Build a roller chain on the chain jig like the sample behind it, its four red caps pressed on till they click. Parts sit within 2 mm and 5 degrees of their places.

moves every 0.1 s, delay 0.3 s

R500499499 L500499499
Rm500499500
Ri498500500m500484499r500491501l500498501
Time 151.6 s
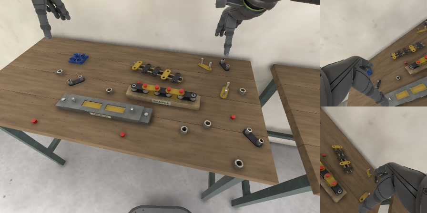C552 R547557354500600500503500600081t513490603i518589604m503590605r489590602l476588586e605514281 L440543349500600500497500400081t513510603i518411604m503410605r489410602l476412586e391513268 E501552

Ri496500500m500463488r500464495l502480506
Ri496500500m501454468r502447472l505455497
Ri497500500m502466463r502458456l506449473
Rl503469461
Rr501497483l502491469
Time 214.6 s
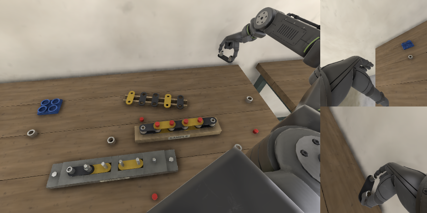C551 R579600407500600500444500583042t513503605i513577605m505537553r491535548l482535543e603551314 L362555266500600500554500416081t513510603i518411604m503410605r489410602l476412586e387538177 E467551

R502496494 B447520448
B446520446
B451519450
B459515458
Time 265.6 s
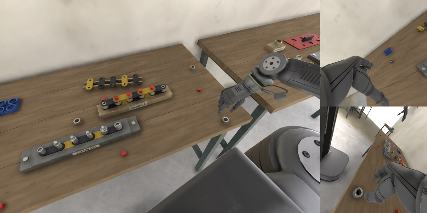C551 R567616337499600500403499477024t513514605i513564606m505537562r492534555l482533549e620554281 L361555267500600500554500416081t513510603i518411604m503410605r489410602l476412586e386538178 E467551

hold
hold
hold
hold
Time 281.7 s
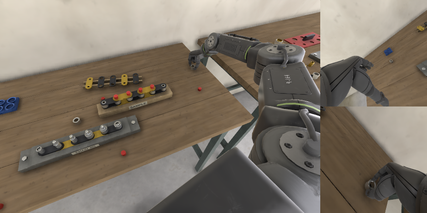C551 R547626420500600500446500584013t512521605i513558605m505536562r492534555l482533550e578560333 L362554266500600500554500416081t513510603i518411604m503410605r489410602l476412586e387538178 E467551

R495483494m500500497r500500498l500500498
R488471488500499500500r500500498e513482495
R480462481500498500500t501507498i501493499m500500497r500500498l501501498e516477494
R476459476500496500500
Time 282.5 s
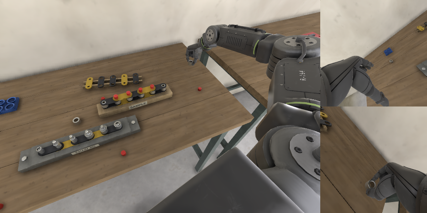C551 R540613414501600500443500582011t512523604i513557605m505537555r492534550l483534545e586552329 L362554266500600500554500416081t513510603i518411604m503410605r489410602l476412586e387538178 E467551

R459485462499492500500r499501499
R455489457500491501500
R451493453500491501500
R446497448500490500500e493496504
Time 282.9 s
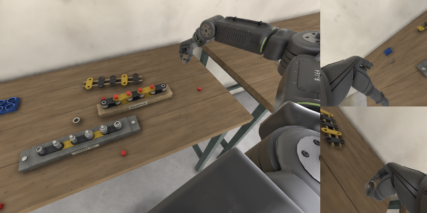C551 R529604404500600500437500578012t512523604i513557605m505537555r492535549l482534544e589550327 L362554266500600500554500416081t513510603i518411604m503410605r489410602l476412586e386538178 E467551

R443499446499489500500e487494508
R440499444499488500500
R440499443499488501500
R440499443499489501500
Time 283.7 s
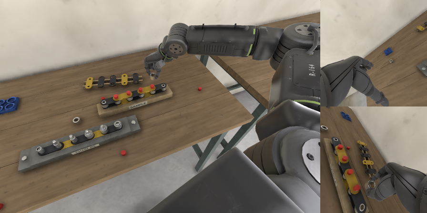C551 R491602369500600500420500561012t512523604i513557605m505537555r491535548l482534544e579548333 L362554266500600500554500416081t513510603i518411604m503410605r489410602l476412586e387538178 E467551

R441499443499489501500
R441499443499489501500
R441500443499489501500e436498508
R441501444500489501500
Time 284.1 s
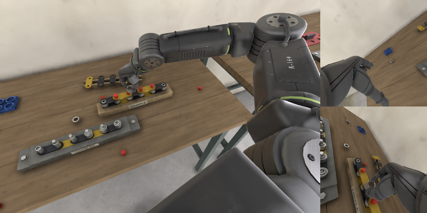C551 R473601352501600500414500551012t512523604i513557605m505537555r491535548l482534544e567545338 L362553266500600500554500416081t513510603i518411604m503410605r489410602l476412586e387537178 E467551

R442502444500489501500
R445506447500491501500
R450509451500493500500
R459511461500495501500t502507498e449508489
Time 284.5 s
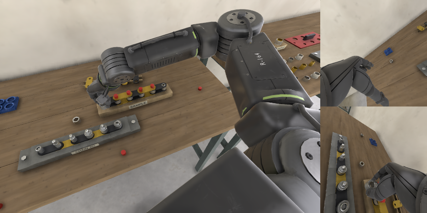C551 R449602330500600500407500537012t512523604i513557605m505537555r491535548l482534544e540545341 L362553266500600500554500416081t513510603i518411604m503410605r489410602l476412586e387537178 E467551

R470511471
R483510483
R493508492
R499505498
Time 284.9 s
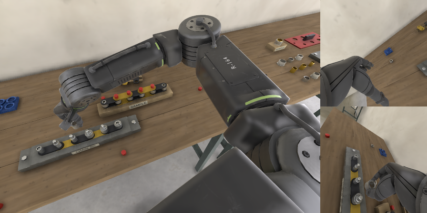C551 R433605314501600500404501530012t513523604i513557605m505537555r491535548l482534544e522548338 L362554266500600500554500416081t513510603i518411604m503410605r489410602l476412586e387537178 E467551

R501502500
hold
hold
hold
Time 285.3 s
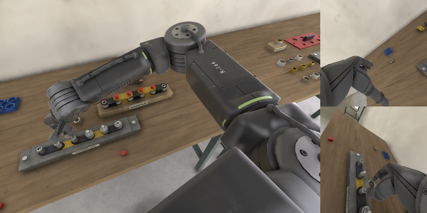C551 R429608311500600500404500529012t514523604i513557605m505537555r491535548l482534544e519550337 L362554266500600500554500416081t513510603i518411604m503410605r489410602l476412586e387538178 E467551

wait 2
R503500501
hold
Rt500506499
R502499500
hold
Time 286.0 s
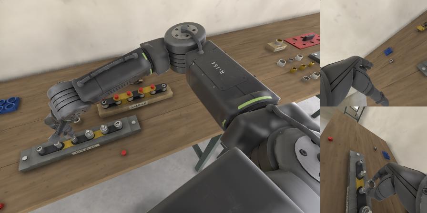C551 R429608311500600500404500529012t514523604i513557605m505537555r491535548l482534544e520551337 L362554266500600500554500416081t513510603i518411604m503410605r489410602l476412586e387538178 E467551

hold
hold
hold
hold
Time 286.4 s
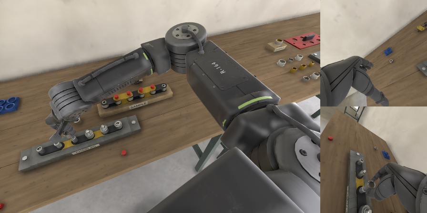C551 R430608311500600500404500529012t513523604i513556605m505537555r491535548l482534544e520551337 L362554266500600500554500416081t513510603i518411604m503410605r489410602l476412586e387538178 E467551

R503500499
R504502499501500501500
R503505499
R502508500
R502510500
R502511500
R501513499
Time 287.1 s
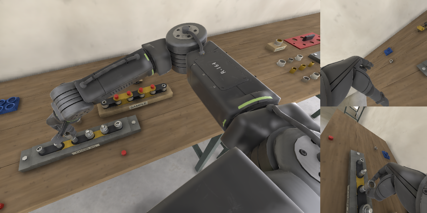C551 R430609311499600501404499529012t513523604i513556605m505537555r491535548l482534544e520551337 L362554266500600500554500416081t513510603i518411604m503410605r489410602l476412586e387538178 E467551

R501514499
R501516499
R502515500
R502510500
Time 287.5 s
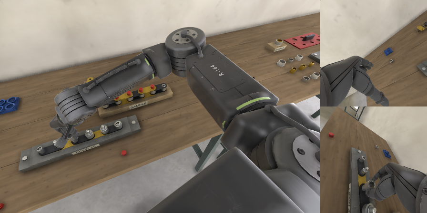C551 R430614311499600501404499529012t513523604i513556605m505537555r491535548l482534544e520555337 L362554266500600500554500416081t513510603i518411604m503410605r489410602l476412586e387538178 E467551

hold
hold
hold
R501501500t500503499i500496499
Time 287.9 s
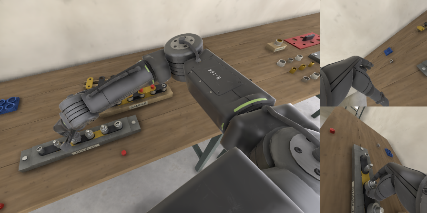C551 R430619311499600501404499529012t513523604i513556605m505537555r491535548l482534544e520557337 L362554266500600500554500416081t513510603i518411604m503410605r489410602l476412586e387538178 E467551

Rt500499500i500499500
Ri500501500
R501499500t500499500i500502500
R501498500t500498500i500503500
R501496500t500497500i500503500e499496500
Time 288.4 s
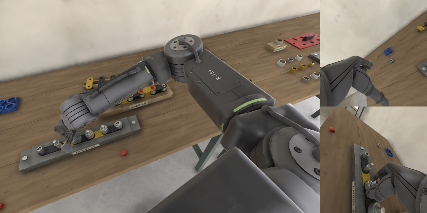C551 R430619311499600501404499529013t513522604i513557605m505537555r491535548l482534544e520558337 L362554266500600500554500416081t513510603i518411604m503410605r489410602l476412586e387538178 E467551

R501489499t500495500i500504500m500499503r500499502l500500501e498491500
R502480499m500500505r500498503e500486501
R501466499m500499506r500499505l500499504e502479502
R501456500m500500504e502473501
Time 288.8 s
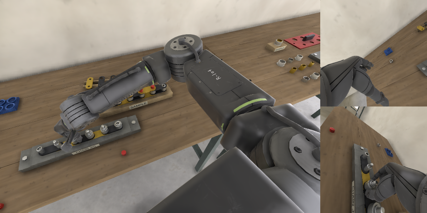C551 R430619311499600501404499529017t513520604i513560605m505537555r491535548l482534544e520557337 L362554266500600500554500416081t513510603i518411604m503410605r489410602l476412586e387538178 E467551

R501457500499500499500m500500503r500501503l500499503
R501465500r500500502l501499502
R502479500l501500501
Rl501500501
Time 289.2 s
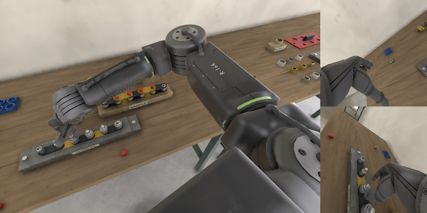C551 R430607311499600501404499529021t513516604i513563605m505537561r491534553l482533548e521548337 L362554266500600500554500416081t513510603i518411604m503410605r489410602l476412586e387538178 E467551

Rl500500501
hold
hold
B501499503
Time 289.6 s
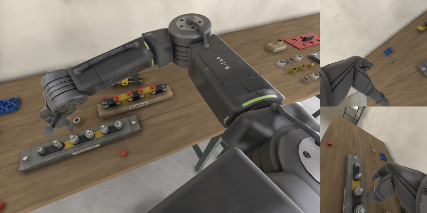C551 R430600311500600500404500529021t513516604i513563605m505537562r491534555l482533549e521546337 L362554266500600500554500416081t513510603i518411604m503410605r489410602l476412586e387538178 E467551

B505498513
B510496528
B516494543
B520491555
B524490564
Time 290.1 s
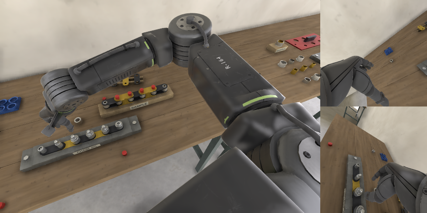C551 R430600312500600500404500529022t513516604i513563605m505537562r491534555l482533550e519546339 L362554266500600500554500416081t513510603i518411604m503410605r489410602l476412586e387538177 E467551

B526490570
R501499499 B528490574
B528489574
B526490571
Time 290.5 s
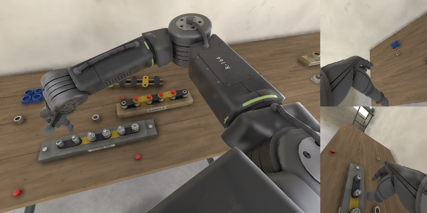C551 R430600312500600500404500529022t513516604i513563605m505537562r491534555l482533550e517546339 L362554266500600500554500416081t513510603i518411604m503410605r489410602l476412586e388538176 E467551

B524491565
B520492555
B516493543
B511496530
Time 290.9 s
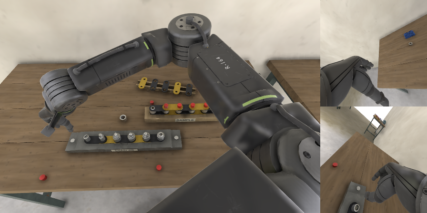C551 R430601311500600500404500529022t513516604i513563605m505537562r491534555l482533550e518546338 L362555266500600500554500416081t513510603i518411604m503410605r489410602l476412586e388538176 E467551

B505498515
hold
hold
hold
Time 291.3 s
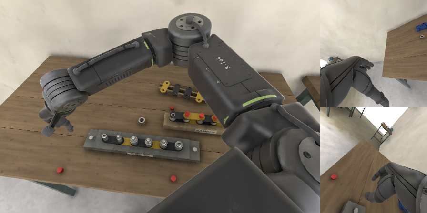C551 R430600311500600500404500529022t513516604i513563605m505537562r491534555l482533550e521546337 L362554266500600500554500416081t513510603i518411604m503410605r489410602l476412586e387538177 E467551

hold
hold
hold
hold
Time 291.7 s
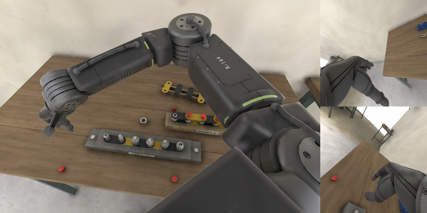C551 R430600311500600500404500529022t513516604i513563605m505537562r491534555l482533550e521546337 L362554266500600500554500416081t513510603i518411604m503410605r489410602l476412586e387538178 E467551

R510497503
R520496507500498500500
R536493514500492500500
R549492520500486500500
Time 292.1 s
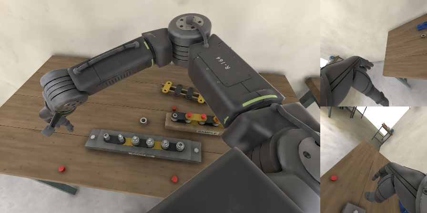C551 R430600311500600500404500529022t513516604i513563605m505537562r491534555l482533550e521546337 L362554266500600500554500416081t513510603i518411604m503410605r489410602l476412586e387538178 E467551

R561492524500481500500e572495509
R567494526500478500500e576495503
R565498525500477500500
R559501523500479500500
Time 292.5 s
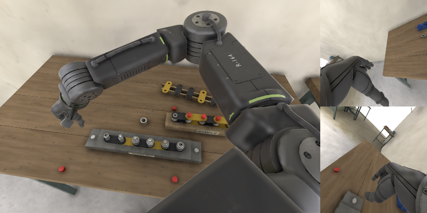C551 R440599316500600500402500522022t513516604i513563605m505537562r491534555l482533550e532545340 L362555266500600500554500416081t513510603i518411604m503410605r489410602l476412586e387538178 E467551

R552507520499481500500
R546513518499482499500
R542520516500483499500
R538526515500484499500
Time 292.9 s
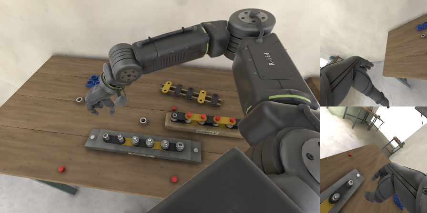C551 R463598325499600501400499494022t513516604i513563605m505537562r491534555l482533550e562546339 L362554266500600500554500416081t513510603i518411604m503410605r489410602l476412586e387538178 E467551

R535533514500484500500
R533538513500484500500
R527535510500488500500
R520529507500492500500
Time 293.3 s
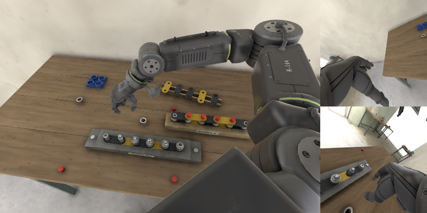C551 R476604330500600500403500476022t513516604i513563605m505537562r491534555l482533550e571549337 L362554266500600500554500416081t513510603i518411604m503410605r489410602l476412586e387538178 E467551

R512520504e504505498
R506512502
R502506500
hold
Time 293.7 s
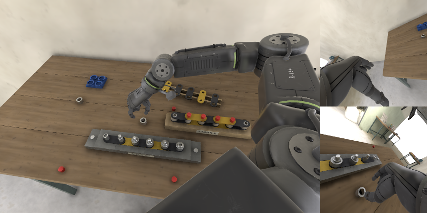C551 R486617334499600500408499461022t513516604i513563605m505537562r491534555l482533550e577556334 L362554266500600500554500416081t513510603i518411604m503410605r489410602l476412586e387538178 E467551

hold
hold
hold
hold
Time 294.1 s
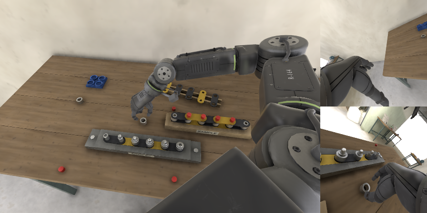C551 R486619335500600500408500461022t513516604i513563605m505537562r491534555l482533550e577556334 L362554266500600500554500416081t513510603i518411604m503410605r489410602l476412586e387538178 E467551

hold
R500499499
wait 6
R501508499
R501516499
R501519499
R501516499501500500500
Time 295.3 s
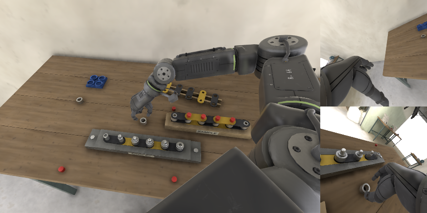C551 R486620335500600500408500461022t513516604i513563605m505537562r491534555l482533550e577556334 L362554266500600500554500416081t513510603i518411604m503410605r489410602l476412586e387538178 E467551

R502510499
hold
hold
R501500500
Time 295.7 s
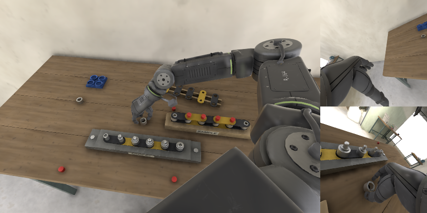C551 R486625334500600500408500461022t513516604i513563605m505537562r491534555l482533550e576558334 L362554266500600500554500416081t513510603i518411604m503410605r489410602l476412586e387538178 E467551

hold
Rt500502500i500497500
Rt500504500i500495500
Rt500504500i500495500
Rt500504500i500495500
Rt500504500i500495500
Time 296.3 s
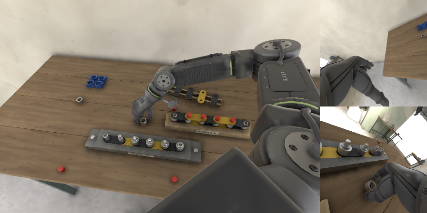C551 R486626334500600500408500461020t513517604i513561605m505537562r491534555l482533550e576558334 L362554266500600500554500416081t513510603i518411604m503410605r489410602l476412586e387538178 E467551

Ri500495500
Rt499500500i500498499
Rt500505499i501494498m500500499r500500499l500500499
R500498499t501507499i501493498m500500497r500500497l501500498
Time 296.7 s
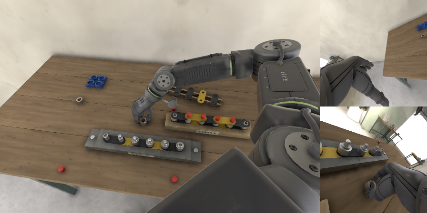C551 R486626334500600500408500461013t513521604i513556606m505537562r491534555l482533550e576558334 L362554266500600500554500416081t513510603i518411604m503410605r489410602l476412586e387538178 E467551

R500491498t501508498i501493498
R498482496m500500497l501500498
R495469492t500508498m500500497r500500498l500500498
R492458487r500500498l500500498e498483502
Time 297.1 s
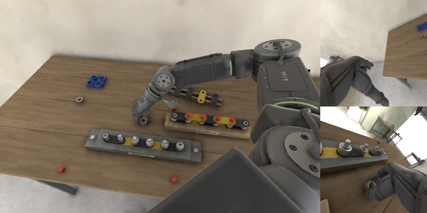C551 R486626334500600500408500461012t513521604i513554605m506537560r491534553l482533549e576558334 L362554266500600500554500416081t513510603i518411604m503410605r489410602l476412586e387538178 E467551

R488456483
R486461479m500500497r500501498l501501498
R483472476
R481482472
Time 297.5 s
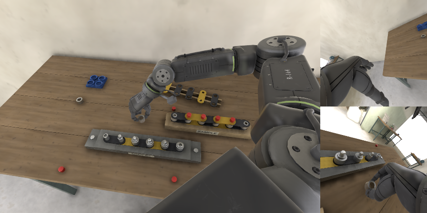C551 R484615332500600501408500461012t513521604i513555605m506537557r492534551l482533546e576553335 L362554266500600500554500416081t513510603i518411604m503410605r489410602l476412586e387538178 E467551

R476492466
R473498462t501507499r500501499l499501499e468496511
R476504465e468497509
R481506473
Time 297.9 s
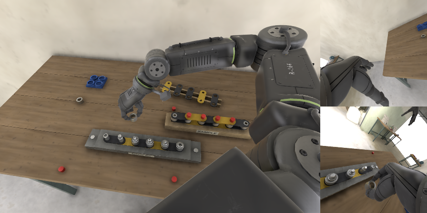C551 R478606323500600501408500461012t513521604i513555605m506537554r492534549l483534545e571550337 L362554266500600500554500416081t513510603i518411604m503410605r489410602l476412586e387538178 E467551

R490508484
R496506492
R500505497
R501502499
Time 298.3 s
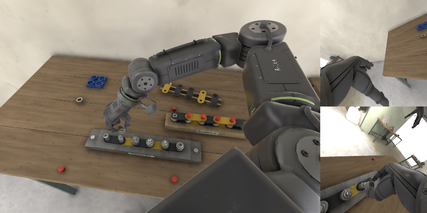C551 R470607312500600501408501461012t513521604i513555605m506537554r492535549l482535544e561550340 L362554266500600500554500416081t513510603i518411604m503410605r489410602l476412586e387538178 E467551

hold
hold
hold
hold
